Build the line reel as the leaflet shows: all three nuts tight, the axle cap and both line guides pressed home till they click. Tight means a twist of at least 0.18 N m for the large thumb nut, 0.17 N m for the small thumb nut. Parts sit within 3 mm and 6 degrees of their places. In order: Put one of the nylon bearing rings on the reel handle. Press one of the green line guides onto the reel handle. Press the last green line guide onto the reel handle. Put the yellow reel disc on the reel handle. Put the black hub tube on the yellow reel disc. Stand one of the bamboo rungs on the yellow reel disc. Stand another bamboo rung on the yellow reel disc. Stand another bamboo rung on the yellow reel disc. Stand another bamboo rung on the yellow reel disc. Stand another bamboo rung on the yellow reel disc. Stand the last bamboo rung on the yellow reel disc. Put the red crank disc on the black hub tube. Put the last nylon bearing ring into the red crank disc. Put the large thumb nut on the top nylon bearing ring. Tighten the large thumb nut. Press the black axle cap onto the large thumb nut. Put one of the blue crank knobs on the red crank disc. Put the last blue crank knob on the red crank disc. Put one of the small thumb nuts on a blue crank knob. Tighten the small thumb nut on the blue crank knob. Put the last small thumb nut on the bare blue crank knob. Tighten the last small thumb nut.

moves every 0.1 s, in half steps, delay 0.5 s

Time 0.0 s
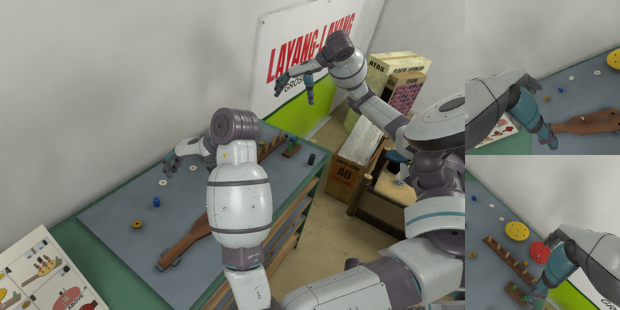C539 R573639522501600500408500539119t521486652i530630654m506630655e666658565 L484644402499600500592501461119t521513652i530370654m506370654e530673315

hold
R500496500 L500496500
R502484499e507480500 L502484499e500492507
R502470499e514462500 L502468499e503480512
R503456501e516448499 L502456499e505468511
R502450499501500502500e511446498 L503450501e503460512
R502442499e503444498 L501442502e500454514
R500448500e501450497 L498446501501500502500e502456511
R498452501e503452498 L499452498e504460507
R498456501e506454498 L500456500e504460507
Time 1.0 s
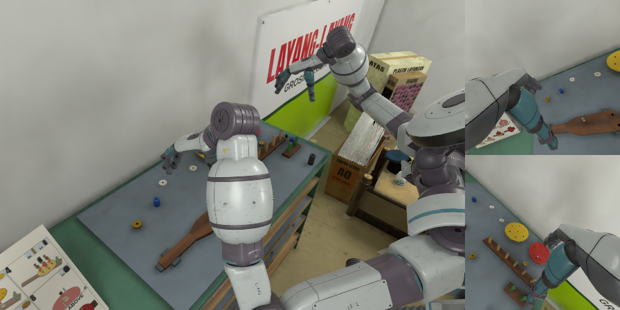C539 R573634522501600500408500539119t521486652i530630654m506630655e667654565 L484639402499600501592501461119t521513652i530370654m506370654e530671317

R500456500e508454497 L500458500e503458505
R502460499e508456497 L501460502e503460505
R500456500e506456498 L500456500e503460508
R500458500e505456497 L500458500e504460507
R500458500e508454497 L500458500e505460504
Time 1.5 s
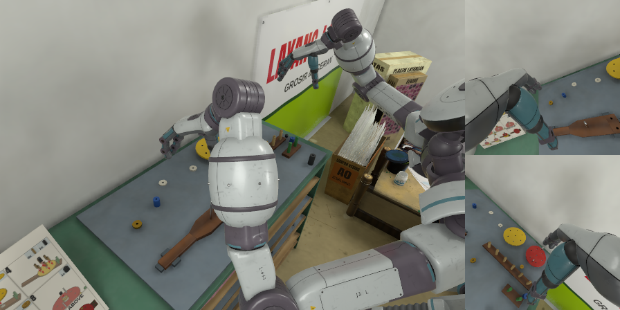C539 R574620522500600501408500539119t521486652i530630654m506630655e668640564 L484625401499600501592502461119t521513652i530370654m506370654e531659320

R500460500e508456497 L500460500e506460506
R498462501e509456496 L500462500e506462506
R498470501e513458498 L498472501e509468503
R498482501e515468497 L498486501499500498500e509480503
R497496499499500498500e509486499 L498498501e506496506
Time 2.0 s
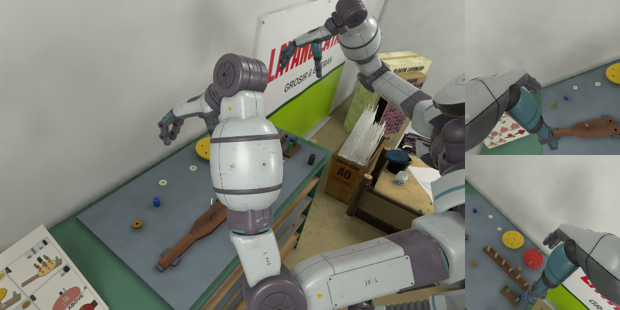C539 R574608522500600501408500539119t521486652i530630654m506630655e669628564 L484614402499600501592501461119t521513652i530370654m506370654e532648321

Re500498500
R498502501
hold
hold
L502498499 B498500500
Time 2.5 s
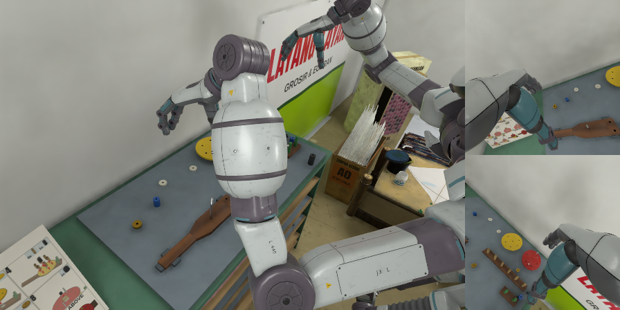C539 R574601522500600501408500539119t521486652i530630654m506630655e672617563 L484606402500600501592501461119t521513652i530370654m506370654e534640322

B490498500
B478495500
B470494500
B473495500
hold
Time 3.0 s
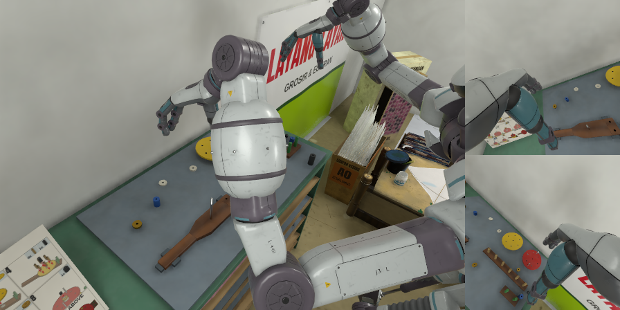C539 R573601522501600500408501539119t521486652i530630654m506630655e672616563 L484607402500600501592501461119t521513652i530370654m506370654e534640323

hold
hold
hold
hold
hold
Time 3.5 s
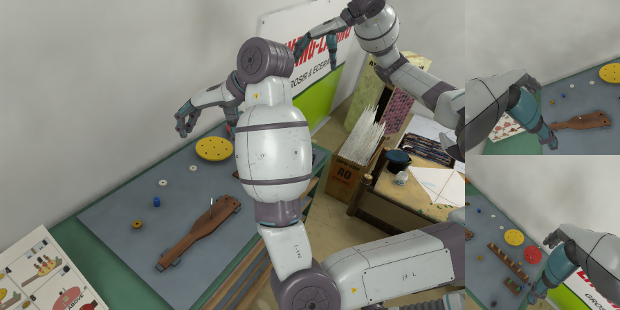C539 R587600519500600500408500539119t521486652i530630654m506630655e682616561 L497605399499600501592501461119t521514652i530370654m506370654e544640321

hold
hold
hold
hold
hold
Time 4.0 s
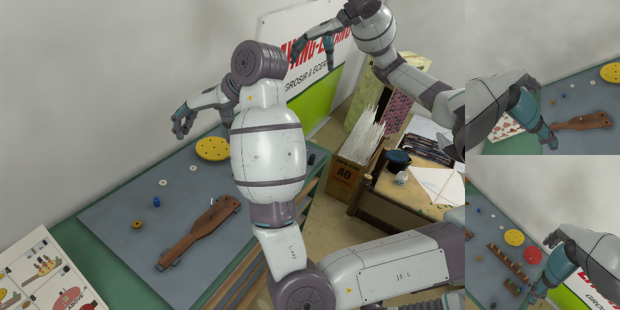C539 R583602520501600500408501539119t521486652i530630654m506630655e682616561 L494607400500600501592500461119t521514652i530370654m506370654e545640321

E510497
E535490
E566482
E588476
E591475
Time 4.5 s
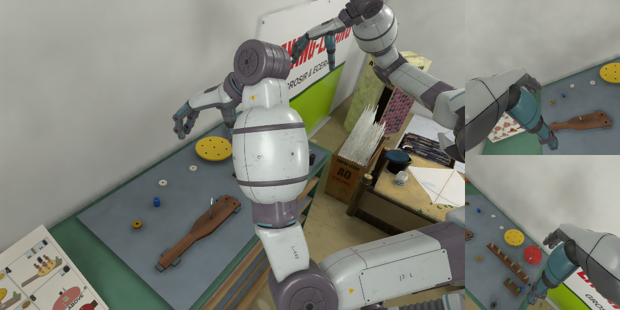C539 R584602520501600500408501539119t521486652i530630654m506630655e683616561 L494607400500600501592500461119t521514652i530370654m506370654e545640321

E571481
hold
hold
hold
hold
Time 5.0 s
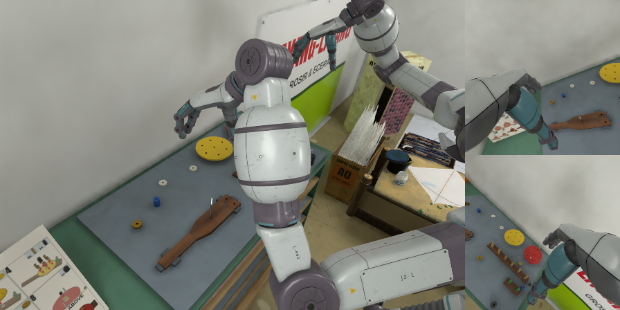C539 R584601520501600500408501539119t521486652i530630654m506630655e683616561 L494607399500600501592501461119t521514652i530370654m506370654e545640321

hold
hold
hold
Rm500499500
Ri497500500m500482500
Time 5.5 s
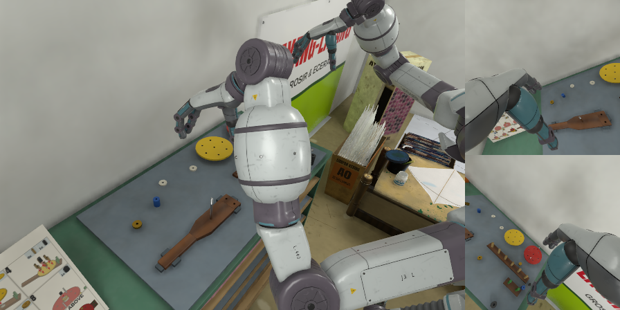C539 R584601520501600500408501539119t521486652i530630654m506630655e683616561 L495607399500600501592501461119t521514652i530370654m506370654e545640321

Ri494500500m500450485
Ri493500499m502433457
Ri494500499m503446442
Rm503475455
Ri499500500
Rm500499494
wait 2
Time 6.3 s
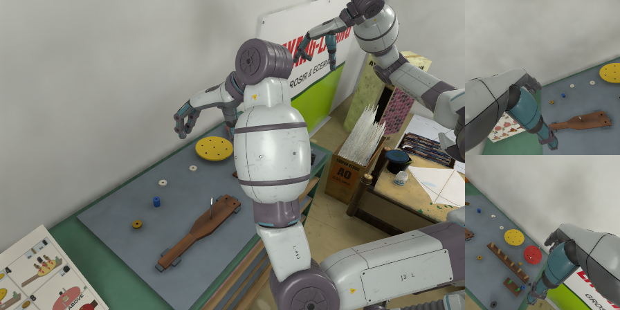C539 R584601520501600500408501539092t521486652i524629653m506568626e683616561 L495607399500600501592501461119t521514652i530370654m506370654e545640321

R500502498
R498502496496500501500
R493504491492500501500
R488506485488502502500e498504500
R483510478484502502500e500500500
R480512472480502503500e500502500
R478512467474504503500e500506500
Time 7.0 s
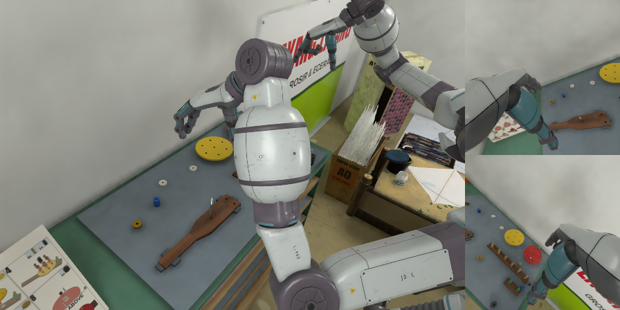C539 R584601520501600500408501539086t521486652i522629653m508555593e683616561 L495607399500600501592501461119t521514652i530370654m506370654e545640321

R475514461468504502500e496508499
R472512455464506501500e494510499 L500500500
R472512451460508501500e496508499
R469508447454510500500e502506500
R469504443449510498500e498510498
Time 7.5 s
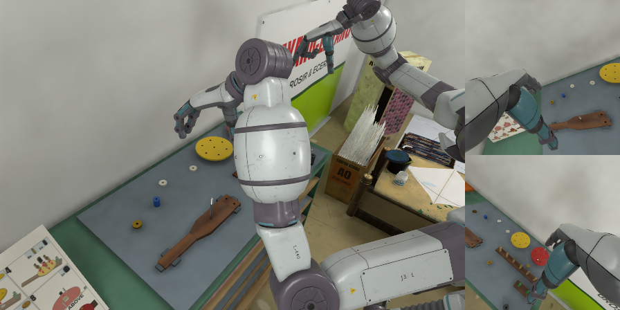C539 R581603514499599488408504540086t521486652i522629653m508555593e682617560 L495607399500600501592501461119t521514652i530370654m506370654e545640321

R468500441445512495500e496512499
R466498440438516492500e496514499
R464492442434520488500e498514498
R463486444429522483500e494516497
R460480451425524479500e496516497
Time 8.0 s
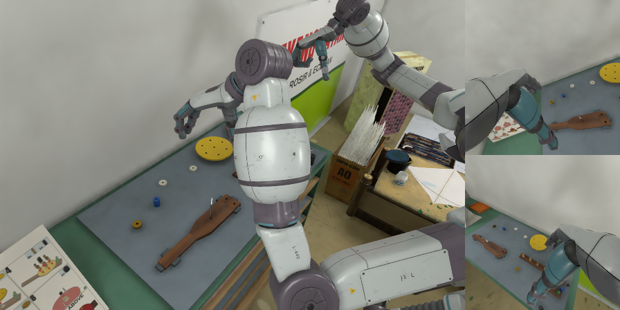C539 R573606500497590456411518542086t521486652i522629653m508555593e680619560 L495607399500600501592501461119t521514652i530370654m506370654e545640321

R456476457422526474500e494516497
R454470468419526468500e494516497
R447470480415528464500e496520497
R441470495412530459500e498520496
R437476510411530453500e496520497
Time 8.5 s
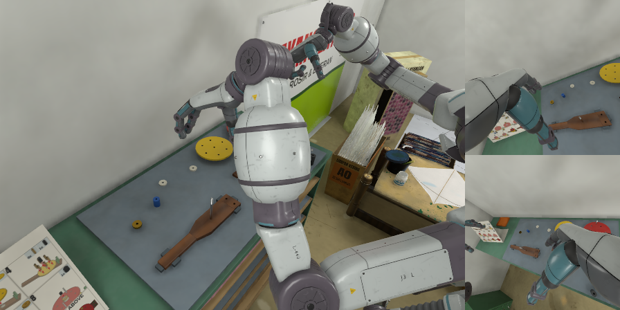C539 R564603483494553415421550536086t521486652i522629653m508555593e678622559 L495607399499600501592501461119t521514652i530370654m506370654e545640321

R432480523409530449500e496518497
R424492534411528449500e491520495
R412508541416528458500e487516494
R402526551423530465500e483512494
R397548565427536465500e483512494
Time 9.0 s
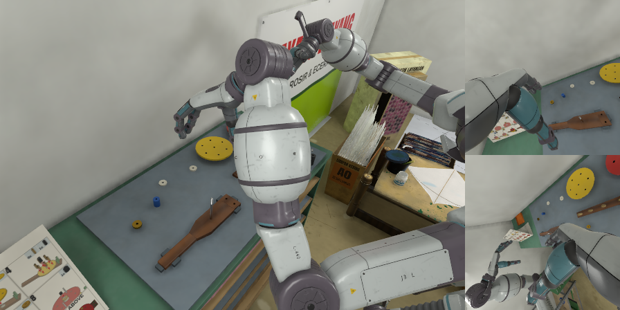C539 R550592474476486404449586501086t521486652i522629653m508555593e676626558 L495607399500600501592501461119t521514652i530370654m506370654e545640321

R399570577431538462500e483512494
R404590587432542460500e483508494
R413612596434546458500e485508494
R424634600438548455500e485506494
R438650599440548453500
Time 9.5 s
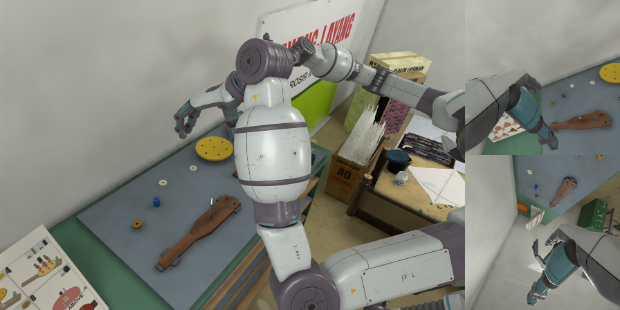C539 R526590485440442445478578442085t521486652i522629653m508555593e672630557 L495607399499600501592501461119t521514652i530370654m506370654e545640320

R440626582430544454500
R435584557412538459500
R431558531405534464500
R437556514405532466500
R445558499407532465500
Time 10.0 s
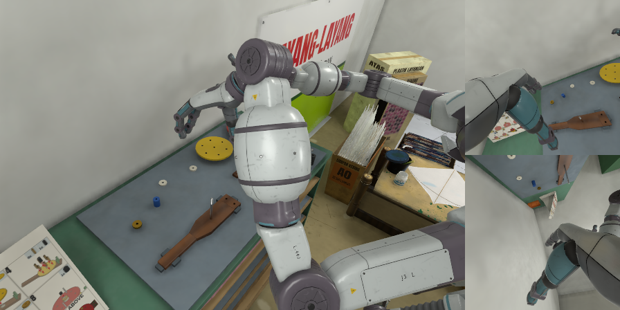C539 R500616511411456508472541413085t521486652i522629653m508555593e667634555 L495607399499600501592501461119t521514652i530370654m506370654e545640320

R454558490411532467500e436496472
R463558478415532468500e440496471
R470558468420530470500e442498469
R473550459424530469500e446494469
R478546452430528471500e448494468
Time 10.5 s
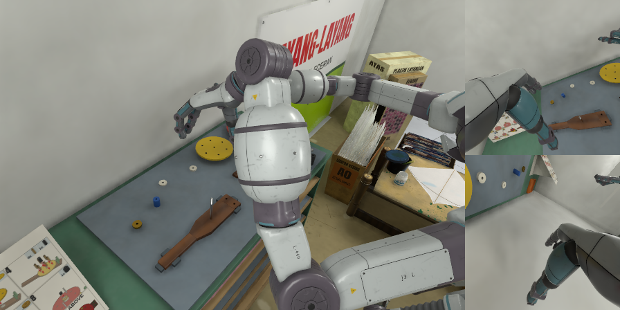C539 R484643527415516550448486416085t521486652i522629653m508555593e653635549 L495607399499600501592501461119t521514652i530370654m506370654e545640320

R485542447436528470500e454496470
R489538445440526471500e458494471
R491532445444524473500e460494471
R493524446450524474500e462494473
R497520448457522475500e467494476
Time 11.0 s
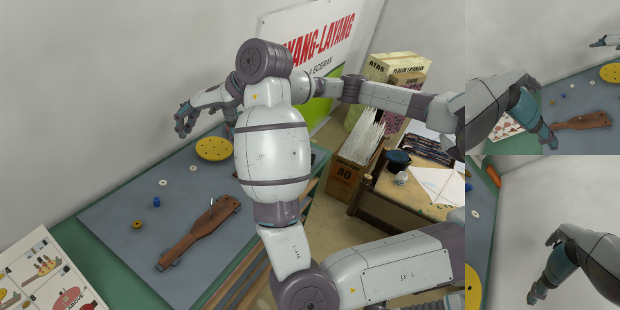C539 R475661520442573535420455460085t521486652i522629653m508555593e637635541 L495607399499600501592501461119t521514652i530370654m506370654e545640321

R500518450463520476500e471496477
R498512454467518480500e475494479
R501508458471514481500e477494481
R501508464474512483500e480496482
R500506470478510487500e484498486
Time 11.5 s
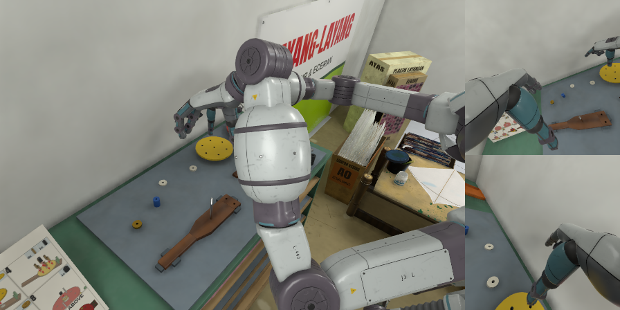C539 R473671504468595498405468504085t521486652i522629653m508555593e626633533 L495607399499600501592501461119t521514652i530370654m506370654e545640321

R501504476485508490500e489496489
R502502482489506491500
R500500488493504495500
hold
hold
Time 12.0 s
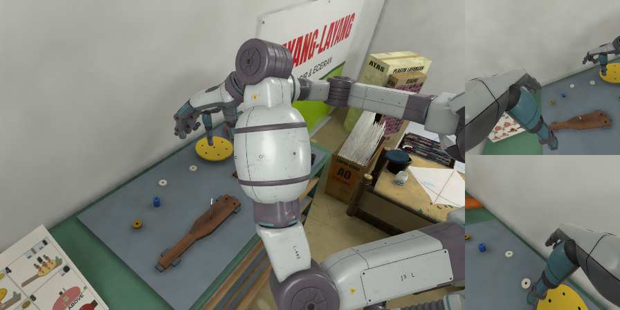C539 R474675490484595472404491525085t521486652i522629653m508555593e619632528 L495607399500600501592501461119t521514652i530370654m506370654e545640321

hold
hold
R502512502t500503501i500491502
R504528501t500506502i500487502
R502544502t500509501i500486501
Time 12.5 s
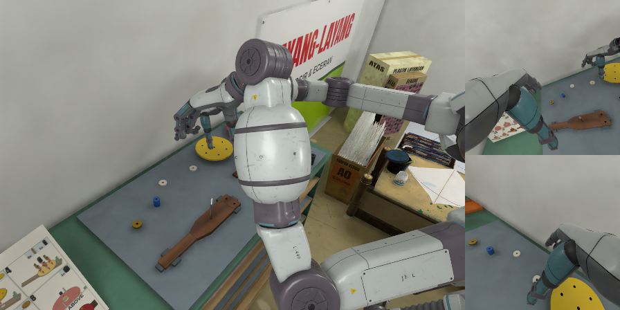C539 R474676486489593464405500530085t521486652i522629653m508555593e617632526 L495607399500600501592501461119t521514652i530370654m506370654e545640320

R500550500t500510501i500489500
R500554500502500498500t500511500i500490500
R500554500t500510500i500490498e499518494
R500554500500500500500t499510500i500489492e501520496
R500554500t500510499i502489486e503524494
R500552500t500509496i503491483e501524492
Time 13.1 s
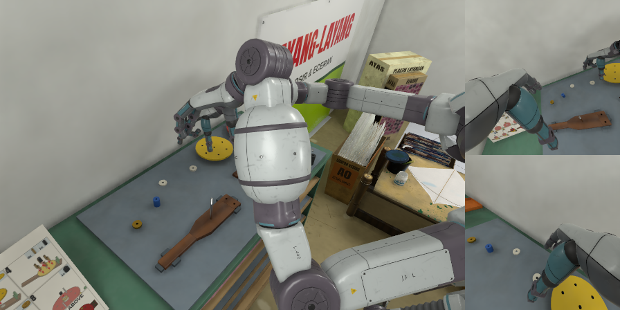C539 R475681486489593464405500530073t522492653i522616655m508555593e618635526 L495607399500600501592501461119t521514652i530370654m506370654e545640320

R500552500t501510490i501497492e501522492
R500548500t502510485i501497495
R500536498t502509484i500497498
R500520500t501504491
Rt500504494
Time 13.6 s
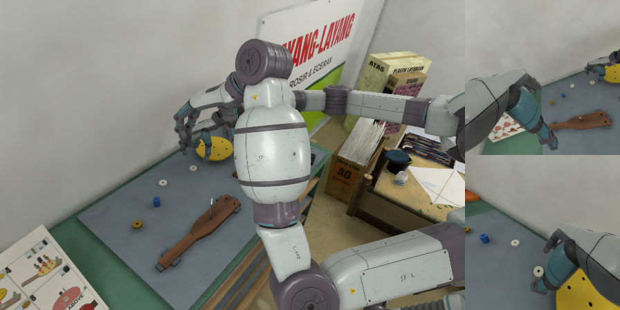C539 R475695486489593465405500530048t521508653i522598647m508555593e618641524 L495607399500600501592501461119t521514652i530370654m506370654e545640321

Rt500501500i500499499m500500499
Rt500504500i500496499m500500497
Rt500500499i500501500m500499500
Rt500501500i500499500
Rt501500499i500502501m500500502
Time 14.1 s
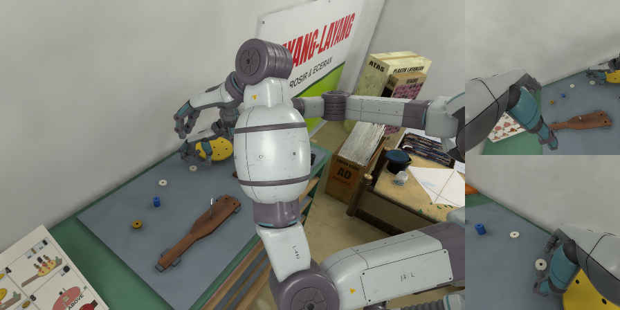C539 R475706486489593465405501530029t524523635i525591635m508555593e618646522 L495607399500600501592501461119t521514652i530370654m506370654e545640321

Rt500500499i500501500
Rt500500499
hold
hold
hold
hold
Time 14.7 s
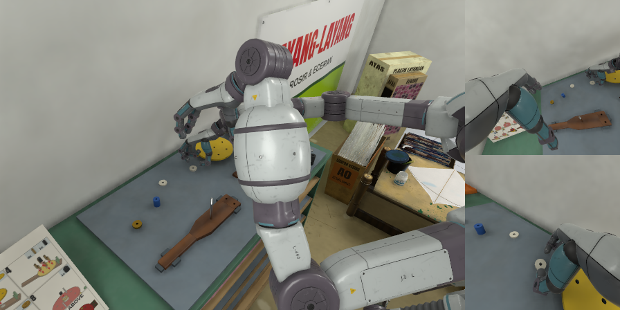C539 R475706486489593465405500530026t524526633i525590635m508554593e618646522 L495607399500600501592501461119t521514652i530370654m506370654e545640321

R496512497
R491524495
R491532495
R494528497
R498520498
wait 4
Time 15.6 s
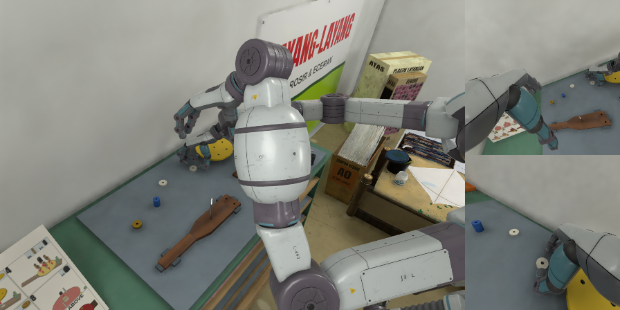C539 R473711485490593465405501530026t524526633i525591635m508554593e617648520 L495607399500600501592501461119t521514652i530370654m506370654e545640321

R500506500
R500510500
R500500500
hold
hold
hold
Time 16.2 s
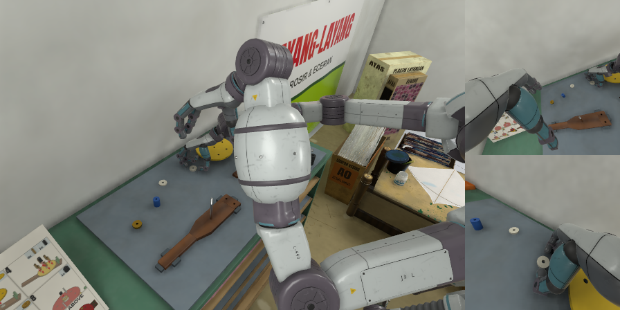C539 R473712485489593465405500530026t524526633i525591635m508554593e616649519 L495607399500600501592501461119t521514652i530370654m506370654e545640321

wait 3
Rt500504500i500497500
Rt500505500i500495500
hold
Rt500503500i501496500
Ri501496500
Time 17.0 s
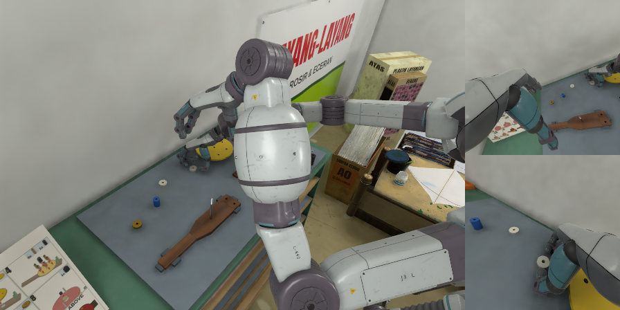C539 R473713485489593465405500530026t524526633i525591635m508554593e616649519 L495607399500600501592501461119t521514652i530370654m506370654e545640321

Ri501496500
Rt500502500i500496501
Rt500503500i500496501
Rt500504500i500495500
Ri501495500
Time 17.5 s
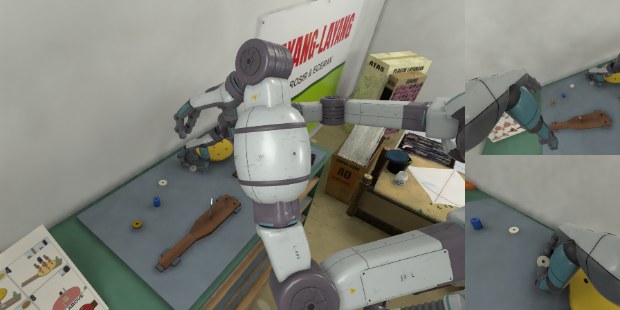C539 R473713485489593465405500530018t524531633i526585635m508554593e616649519 L495607399500600501592501461119t521514652i530370654m506370654e545640321

Rt500499500i500499500
Rt500501499i500498499m500500498
Rt500502499i500497498m500499496
Rt500504499i501496498
Rm500500496
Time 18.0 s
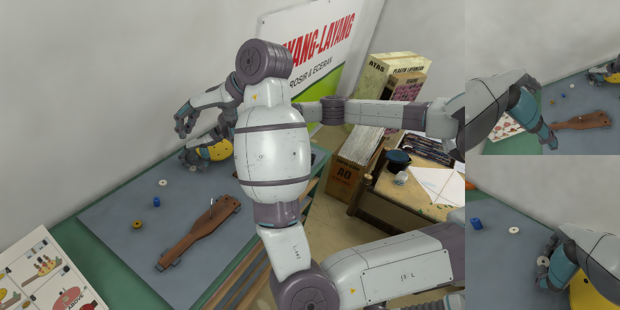C539 R473713485489593465405500530012t524534633i526579636m508554593e616649519 L495607399500600501592501461119t521514652i530370654m506370654e545640321

Rt500504498i501495498m500500496
Rt500505498i501494498m500500496
Rm500500496
Rt500502499i500496499m500500496
Rm500501497
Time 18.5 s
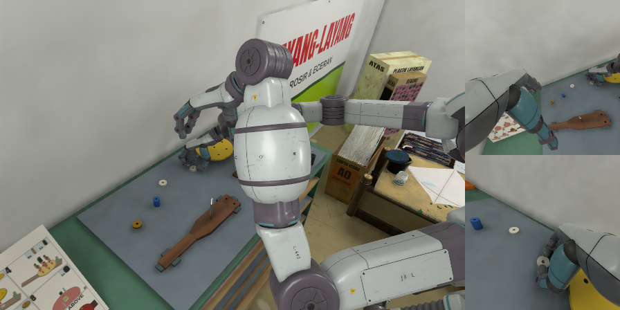C539 R473713485489593465405500530011t524534633i526579636m508554590e616649519 L495607399500600501592501461119t521514652i530370654m506370654e545640321

Rm500501499
hold
Rm500500501
Rt500503499i501496498
Rt500502499
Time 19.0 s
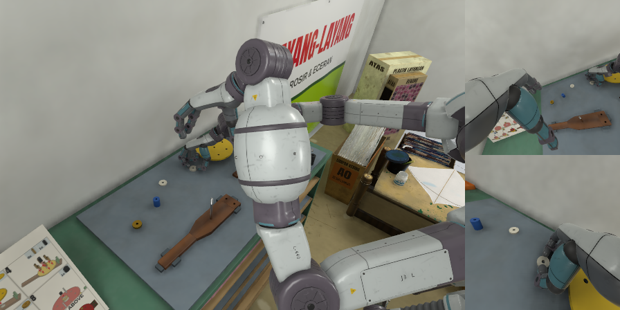C539 R473712485489593465405500530011t525535633i526579636m508554583e616649519 L495607399500600501592501461119t521514652i530370654m506370654e545640321

hold
R500490500
R500472500
R501442496
R503416490
R506398481e501454520
R510394468e501450520
R518404449e500456516
R523418431t499503499e497466508
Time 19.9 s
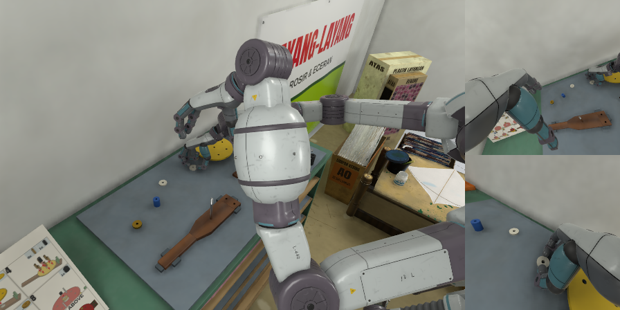C539 R473710485489593465405500530012t525535634i526579636m508555583e617648519 L495607399500600501592501461119t521514652i530370654m506370654e545640321

R527438414i501495498m500500499e496476502
R532458403t500504498m500501497e491486495
R535480395t500505498e489496489
R535492391i500494498m500501497e486504484
R535500391t500506498e481510478
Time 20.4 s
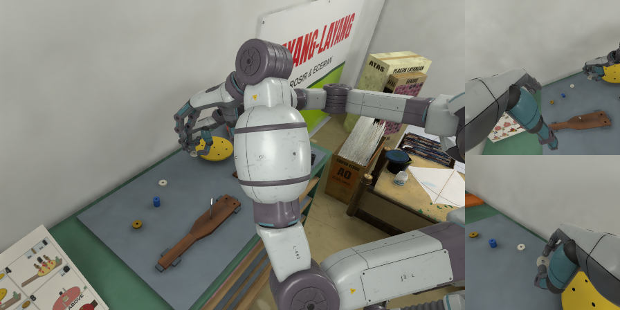C539 R476685478489593465405500530012t525535634i526579636m508555583e617638524 L495607399500600501592501461119t521514652i530370654m506370654e545640321

R535502393i501493497e479508476
R535504393m500500499e476508473
R535504393e474508467
R532508401e476510467
R528512416t500505498i501494498e480512468
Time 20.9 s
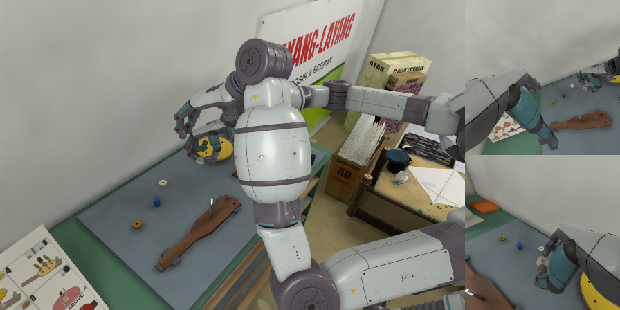C539 R484675452489593465405500530012t524535634i526579636m508556580e615635523 L495607399500600501592501461119t521514652i530370654m506370654e545640321

R517518445e487514477
R507520475t500504498i501496498e495512489
R503520494t500503498m500500501
Ri500497498m500499503
Rm500499504
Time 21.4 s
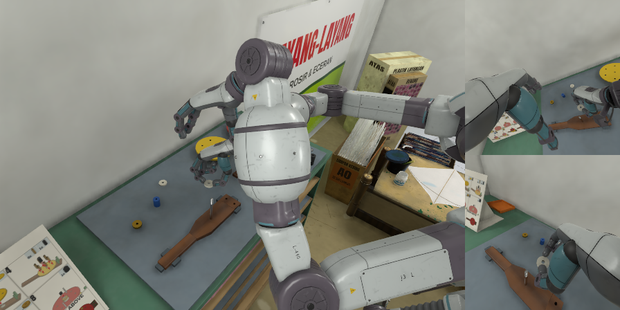C539 R494676424489593465405500530012t524535634i526578636m508556579e609637515 L495607399500600501592501461119t521514652i530370654m506370654e545640321

hold
Rt500502499m500500502
hold
hold
R500502500
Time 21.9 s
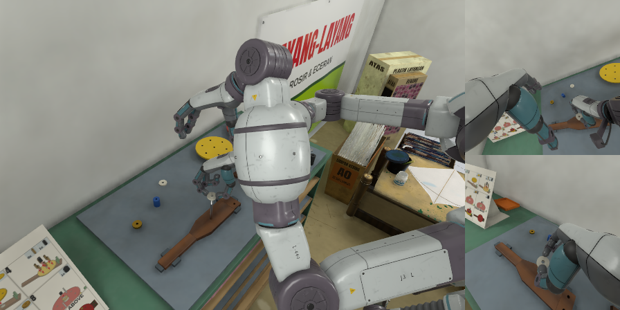C539 R496680417489593465405500530012t524535634i526579636m508556580e607640512 L495607400500600501592501461119t521514652i530370654m506370654e545640321

R500506500500500498500
R500510498
R500510500498500498500
R500508500
R498506502500500500500
R500508500
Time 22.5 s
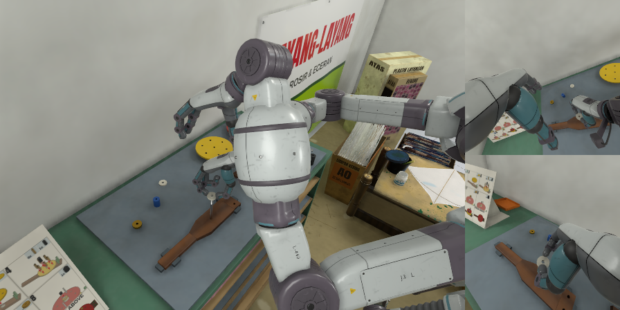C539 R496680417489593465405501530012t524535633i526579636m508555583e607640512 L495607399500600501592501461119t521514652i530370654m506370654e545640321

R500512500
R500512500
R500512500
R500512500
R500512500
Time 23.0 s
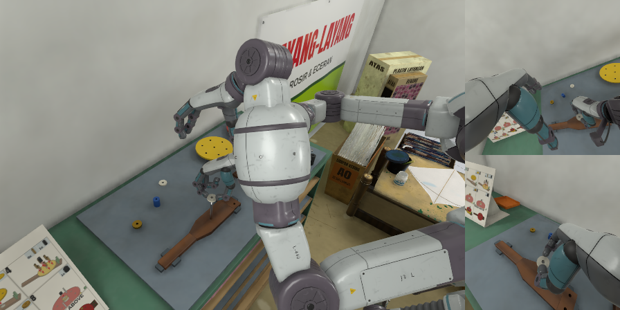C539 R496682417491593464405502530012t524535633i526579636m508555583e607641512 L495607399500600501592501461119t521514652i530370654m506370654e545640321

R500512500
R500512500
R500512500
R500510500
R500512500
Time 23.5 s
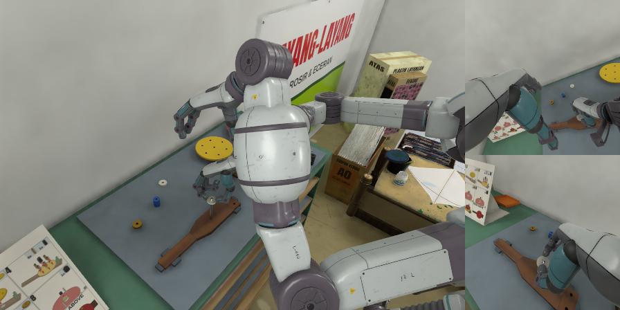C539 R496686417491593464405502530012t524535633i526579636m508555583e608643511 L495607399500600501592501461119t521514652i530370654m506370654e545640321

R500512500e500498500
R500512500
R500508500
R500512500
R500512500
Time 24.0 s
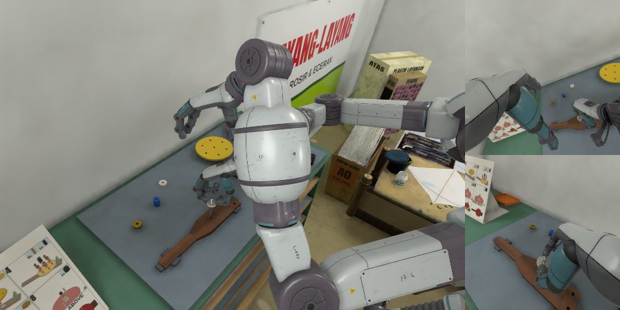C539 R496689417491593464405502530012t524535633i526579636m508555583e608645511 L495607399500600501592501461119t521514652i530370654m506370654e545640321

R500512500
R500512500
R500512500
R500512500
R500512500
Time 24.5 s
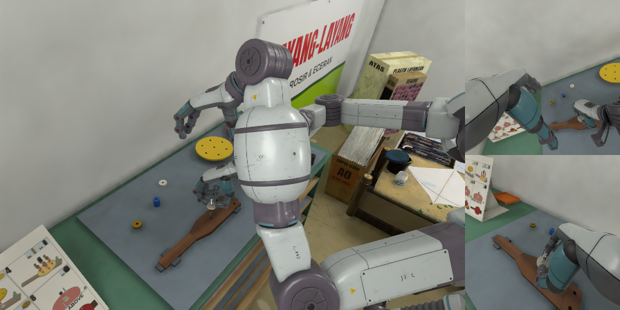C539 R496692417491593464405502530012t524535633i526579636m508555583e609646511 L495607399500600501592501461119t521514652i530370654m506370654e545640321

R500512500
R500512500
R500510500
R500512500
R500512500
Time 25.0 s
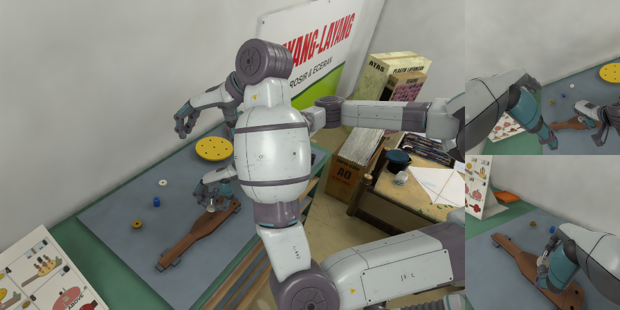C539 R496695417491593464405502530012t524535633i526579636m508555583e609647511 L495607399500600501592501461119t521514652i530370654m506370654e545640321

R500512500
R500512500
R500512500
R500512500
R500512500
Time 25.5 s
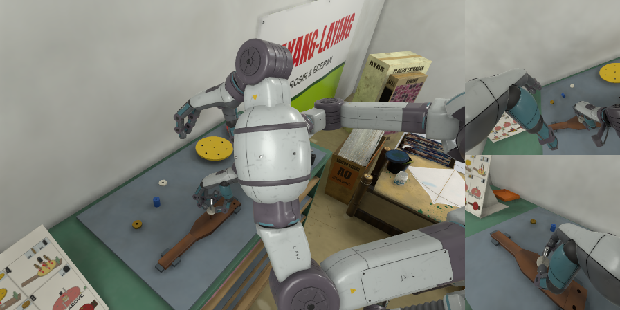C539 R496698417491593464405502530012t524535633i526579636m508555583e609649510 L495607399500600501592501461119t521514652i530370654m506370654e545640321

R500512500e500498502
R500510502
R500510502
R500512500
R500512500
